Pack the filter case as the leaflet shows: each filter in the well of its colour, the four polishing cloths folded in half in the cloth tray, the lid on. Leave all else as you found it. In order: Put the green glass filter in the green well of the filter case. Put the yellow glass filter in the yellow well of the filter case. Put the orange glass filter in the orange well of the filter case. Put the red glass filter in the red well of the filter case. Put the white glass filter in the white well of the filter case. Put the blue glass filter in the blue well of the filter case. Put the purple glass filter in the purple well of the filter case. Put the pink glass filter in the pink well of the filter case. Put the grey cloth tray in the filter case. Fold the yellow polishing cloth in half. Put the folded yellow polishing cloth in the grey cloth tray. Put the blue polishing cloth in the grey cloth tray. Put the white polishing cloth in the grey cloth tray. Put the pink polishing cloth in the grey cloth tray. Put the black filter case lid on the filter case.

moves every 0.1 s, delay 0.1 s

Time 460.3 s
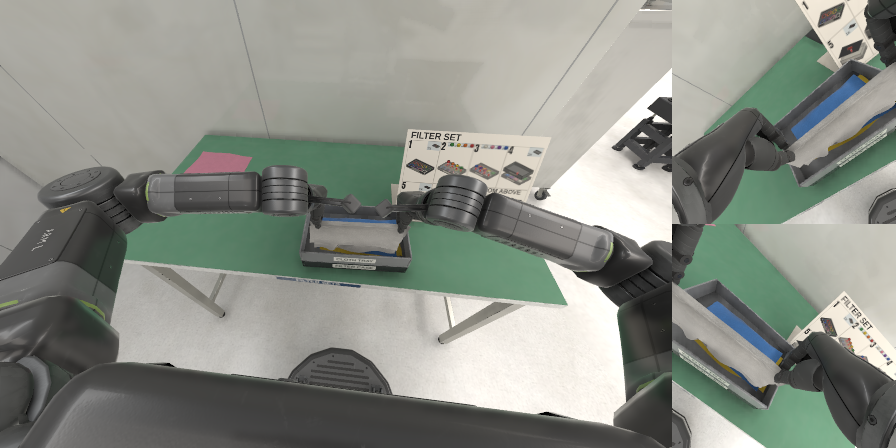C553 R537612334500600500495500600000t515542626i516556627m506545563r490543556l478542551e612577282 L486611337500600500482500402000t516462626i516448626m506456570r490459562l479460556e402568312 E506552

R501512499 L499508500
R501512502 L499507502
R501511504e500501499 L499506504
R501509506 L499505506
R502506509 L499504509
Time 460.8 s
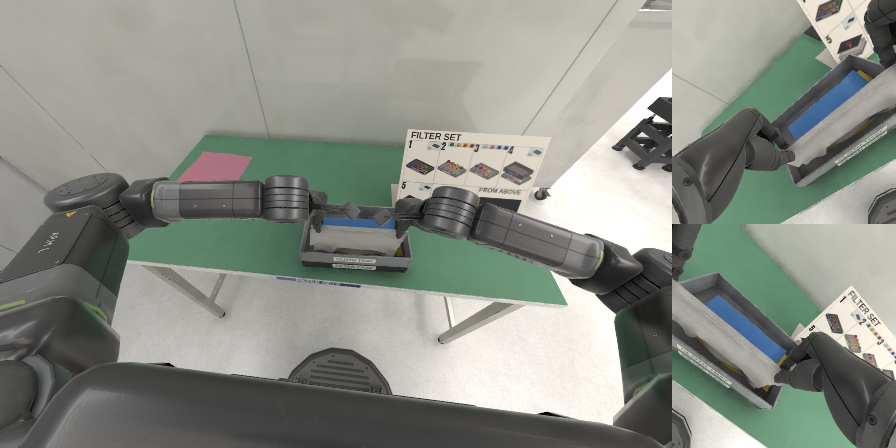C553 R537618335500600500495500600000t515542626i516556627m506545563r490543556l478542551e611579280 L486615338500600500482500402000t516462626i516448626m506456570r490459562l479460556e402570311 E506552

R502504510 L500503510
R502503511 L500502511
R502502511 L500502511
R502502511 L499502511
R502501510 L499502510
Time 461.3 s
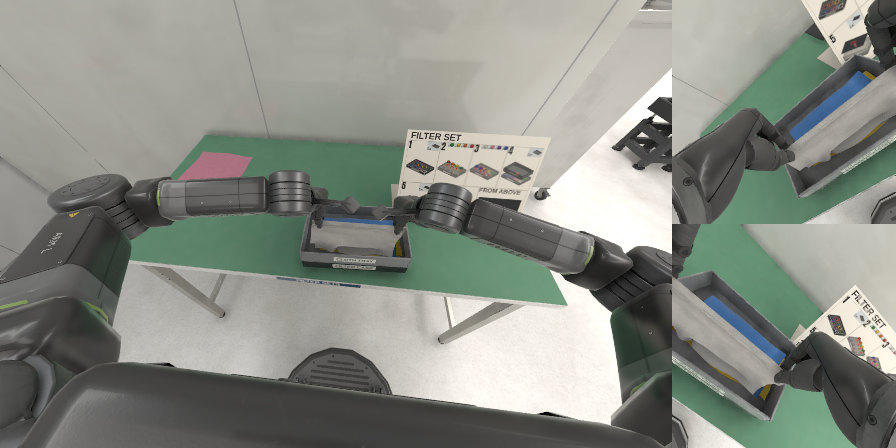C553 R537621340500600500495500600000t515542626i516556627m506545563r490543556l478542551e610579282 L486617343500600500482500402000t516462626i516448626m506456570r490459562l479460556e402570311 E506552

R502501510 L500501510
R502501507 L500501507
L499500503
R501500500
hold
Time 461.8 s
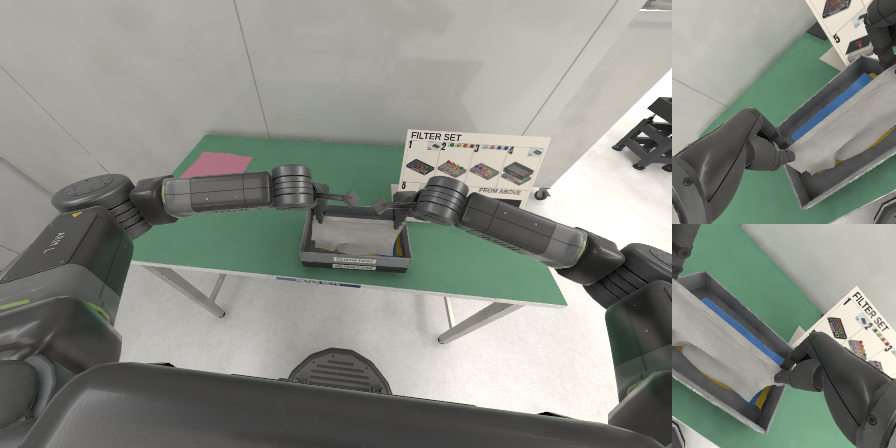C553 R538621344500600500495500600000t515542626i516556627m506545563r490543556l478542551e609579283 L486617347500600500482500402000t516462626i516448626m506456570r490459562l479460556e403571311 E506552

hold
hold
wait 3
R500501496 L499501498
R500502493 L499502496
R500503491 L499503494
